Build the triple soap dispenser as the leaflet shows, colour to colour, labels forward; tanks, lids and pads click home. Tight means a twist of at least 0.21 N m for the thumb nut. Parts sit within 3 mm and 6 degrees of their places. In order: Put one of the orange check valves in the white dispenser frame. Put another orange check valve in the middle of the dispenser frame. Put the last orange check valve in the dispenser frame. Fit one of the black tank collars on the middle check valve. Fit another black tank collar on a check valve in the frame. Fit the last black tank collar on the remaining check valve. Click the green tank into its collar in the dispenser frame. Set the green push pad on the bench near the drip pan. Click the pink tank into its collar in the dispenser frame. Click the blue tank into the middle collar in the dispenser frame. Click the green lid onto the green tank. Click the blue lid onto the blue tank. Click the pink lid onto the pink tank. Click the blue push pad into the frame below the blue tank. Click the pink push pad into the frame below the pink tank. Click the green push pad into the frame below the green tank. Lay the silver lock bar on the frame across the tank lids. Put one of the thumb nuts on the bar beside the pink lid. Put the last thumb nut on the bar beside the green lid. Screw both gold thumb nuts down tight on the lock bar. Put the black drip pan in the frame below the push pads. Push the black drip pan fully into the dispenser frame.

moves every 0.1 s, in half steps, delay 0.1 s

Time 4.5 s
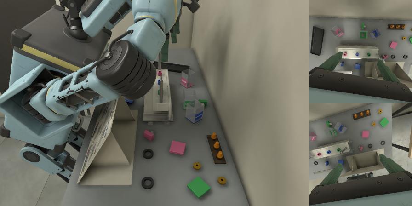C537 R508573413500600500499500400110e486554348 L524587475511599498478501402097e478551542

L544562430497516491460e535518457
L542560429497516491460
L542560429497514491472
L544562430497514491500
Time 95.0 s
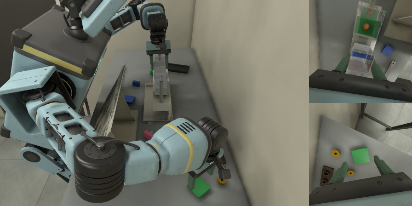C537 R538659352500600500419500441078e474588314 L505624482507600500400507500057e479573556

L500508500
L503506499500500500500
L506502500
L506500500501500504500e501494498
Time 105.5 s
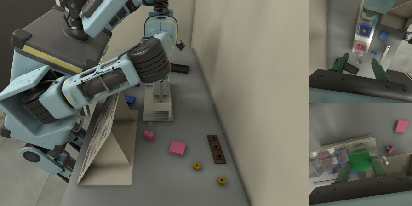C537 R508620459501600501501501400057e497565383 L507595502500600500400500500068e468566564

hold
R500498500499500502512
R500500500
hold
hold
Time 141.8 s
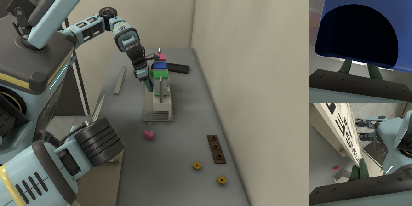C537 R453613349460571558413451500003e412587277 L494652481533594500499500400043e440584547

L504500501501500498500
L497500501
L496500501500500500500
hold
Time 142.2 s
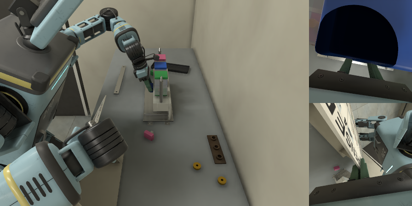C537 R455613348459571558413450500003e412587276 L494652481534594500499500400043e440584548

hold
L498500499500500500514
L500500500
hold
hold
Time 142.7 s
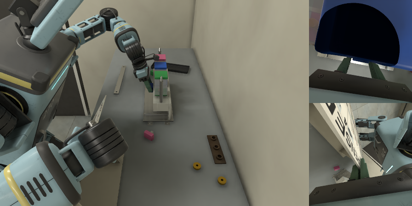C537 R455613348459571558413450500003e412587277 L494652481534594500499500400057e440584548

L500498500
L500492500
L500478500
L497462495500498500500e496476499
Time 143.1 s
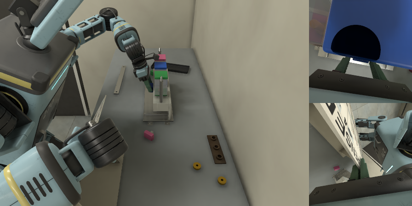C537 R455613348459571558413450500003e412587277 L494651481534594500499500400057e439584548

L487446477500492500500
L474436458500484500500
L462434441500480500500
L457438431500480500500
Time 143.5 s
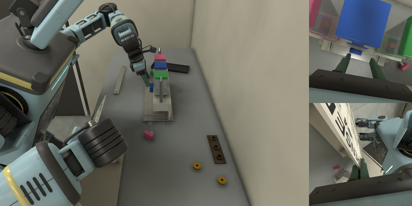C537 R454613348459571558413450500003e412587277 L490639475534594503508500400057e441577545

L456442427500480500500e539446437
L455444424499480502507e535438429
L458446421499480502500
L465450419500480500500
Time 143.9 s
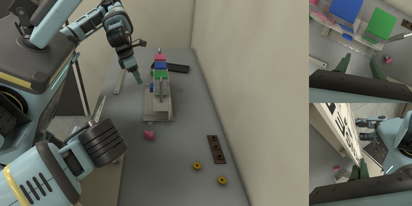C537 R455613348459571558413450500003e412587277 L480626459533594508523501403063e449565532

L475450414500480500500
L487452412500478500500
L506458410500478500500e520462399
L523468409500480500500e516472398
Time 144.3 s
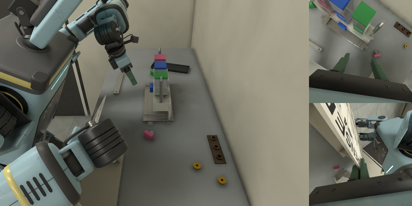C537 R454613348459571558413450500003e412587277 L476615440531594515539501408064e456555512

L543484413498480499500e519492401
L556502419498480499500e521508408
L553536433500480500500e523524417
L544566447500480500500e525538430
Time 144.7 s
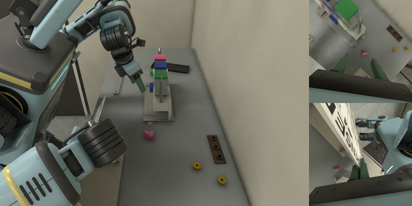C537 R454613348459571558413450500003e412587276 L485613421528594519553501416064e460552489

L533588464498482499500e524546445
L522598478499482497500
L513604487499480497500
L506604494498480499500
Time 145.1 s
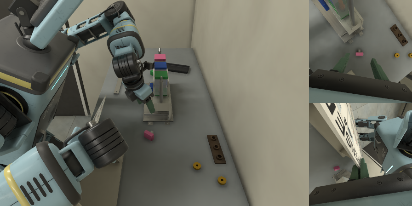C537 R454613348459571558413450500003e412587277 L492633413525594523566501425064e465562476

L503602499500482500500e516552478
L503592499500482500500e512548476
L501570498498486499500e509540484
L498548499498492499500e505524491
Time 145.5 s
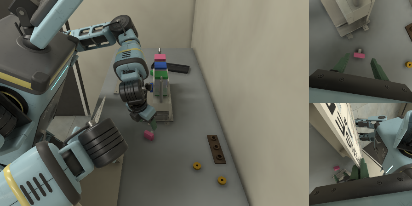C537 R454613348459571558413450500003e412587277 L492654413521594527576501435064e469574470

L497524501500496500500e502512494
hold
hold
hold
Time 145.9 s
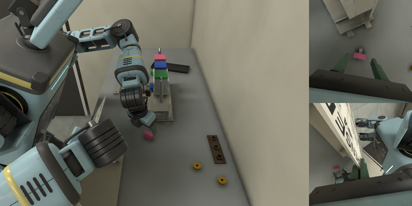C537 R455613348459571558413450500003e412587277 L492658413521594527578501437064e470577469

L502516501
L501532503
L499538502498500499500
L500538500
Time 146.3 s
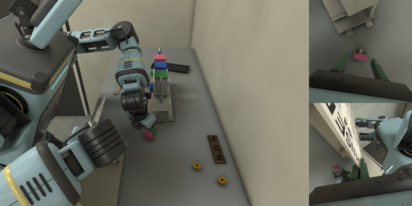C537 R454613348459571558413450500003e412587277 L492663413521594527578501437064e470579468

L500534500
L500526500
L500514500
hold
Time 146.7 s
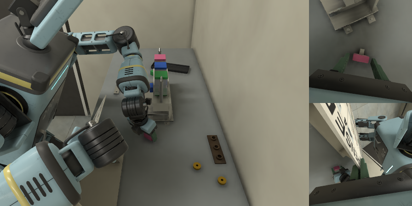C537 R455613348459571558413450500003e412587277 L492669413521594526578500437064e471584468

hold
L500498500500500500469
L500500500
hold
hold
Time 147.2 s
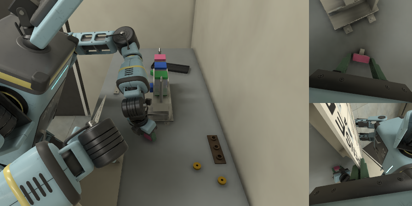C537 R454613348459571558413450500003e412587277 L492669413521594526578500437048e471584468

hold
hold
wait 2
L499482502
L497460503e496468505
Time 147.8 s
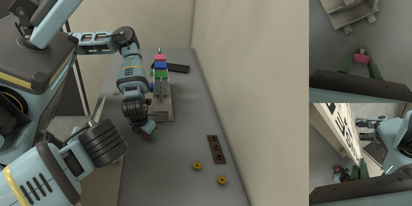C537 R455613348459571558413450500003e412587277 L492669413521594526578500437043e471584468

L492436510
L486420523
L475422544502500501500
R500500500500498500500 L461436561502504501500
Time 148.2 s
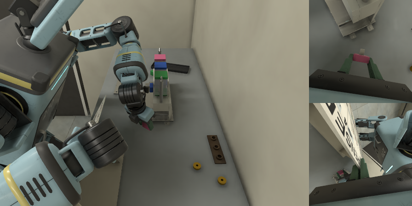C537 R454613348459571558413450500003e412587277 L490654417522594526578500437043e470575472

L453458573500516500500e485450579
L451476581500530500500
L452488583501534503500
L453498586501534503500
